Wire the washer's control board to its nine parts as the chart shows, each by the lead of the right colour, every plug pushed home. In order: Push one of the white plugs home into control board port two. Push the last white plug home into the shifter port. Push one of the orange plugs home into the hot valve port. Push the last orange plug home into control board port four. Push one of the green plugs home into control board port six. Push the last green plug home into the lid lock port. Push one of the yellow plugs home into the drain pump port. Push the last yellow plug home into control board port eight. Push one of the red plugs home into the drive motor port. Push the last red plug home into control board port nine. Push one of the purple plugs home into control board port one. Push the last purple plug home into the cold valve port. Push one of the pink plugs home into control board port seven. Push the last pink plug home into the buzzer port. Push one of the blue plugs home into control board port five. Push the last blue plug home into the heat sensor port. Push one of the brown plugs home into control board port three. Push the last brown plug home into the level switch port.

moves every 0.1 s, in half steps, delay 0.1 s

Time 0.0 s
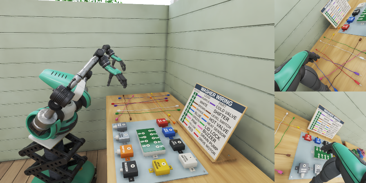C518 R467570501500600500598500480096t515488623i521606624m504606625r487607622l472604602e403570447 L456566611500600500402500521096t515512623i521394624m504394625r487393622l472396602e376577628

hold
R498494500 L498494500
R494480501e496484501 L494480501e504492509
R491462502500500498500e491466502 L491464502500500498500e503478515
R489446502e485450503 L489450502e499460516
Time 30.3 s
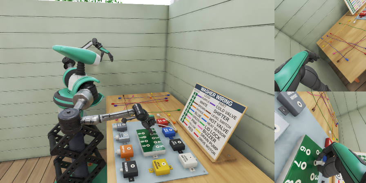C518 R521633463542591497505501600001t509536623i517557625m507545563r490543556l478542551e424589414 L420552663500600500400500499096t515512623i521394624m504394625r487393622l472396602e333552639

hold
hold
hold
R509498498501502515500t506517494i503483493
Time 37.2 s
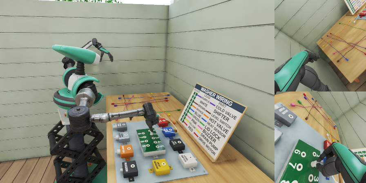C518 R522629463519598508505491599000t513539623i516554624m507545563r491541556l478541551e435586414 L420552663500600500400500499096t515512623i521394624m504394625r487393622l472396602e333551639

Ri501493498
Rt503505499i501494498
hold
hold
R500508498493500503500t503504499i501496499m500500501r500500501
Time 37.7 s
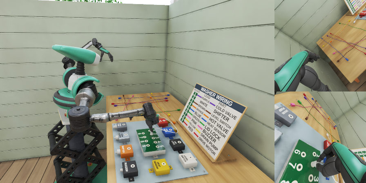C518 R523629463519598508505491599000t513538623i516554624m507545563r490543556l478541551e436586414 L420552663500600500400500499096t515512623i521394624m504394625r487393622l472396602e333551639

R500494500489500502500t502497500i500503500m500500502r500499504l500500503
R500484502487500502500t502490501i499510501m500500506r500498508l501498507
R495474503488500500500t501488501i498513501m500499506r500499506l500499505
Rt500490501
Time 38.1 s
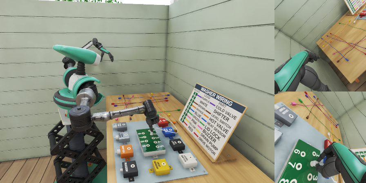C518 R522627462518598501505499600008t515531624i516563625m507545568r490541562l478540557e436584414 L421552663500600500400500499096t515512623i521394624m504394625r487393622l472396602e333551639

R498490502m499500503r500500502l500500502
Rr500500502
Rm500500502
Rm500500502r500500502
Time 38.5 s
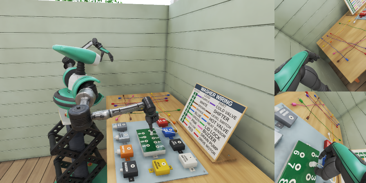C518 R522625463518598499505500600016t515526624i515568626m506544571r490541565l478540559e436584414 L420552663500600500400500499096t515512623i521394624m504394625r487393622l472396602e333551639

Rm500500502r500499501l501499501
R498498500m500500502
R496488501
R496474501e498504500
R495452505500504502500m500500501e502502500
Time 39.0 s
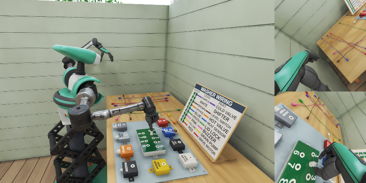C518 R522624463518598499505500600016t515525624i515569626m506544573r490540566l479539559e436584414 L420552663500600500400500499096t515512623i521394624m504394625r487393622l472396602e333551639

R495434513501508506500e516500503
R507434534501516515500e536488505
R525444558504524521500e563482513
R544462585507536528500
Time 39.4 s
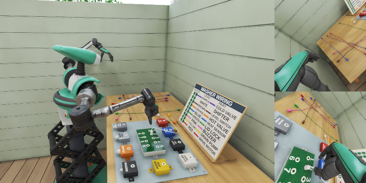C518 R522612467512599499513500599016t515525624i515569626m506544574r490540566l479539559e443582415 L420552663500600500400500499096t515512623i521394624m504394625r487393622l472396602e333551639

R553486601509542535500
R561494611513546535500
R561500612516546534500
R559504612518546532500
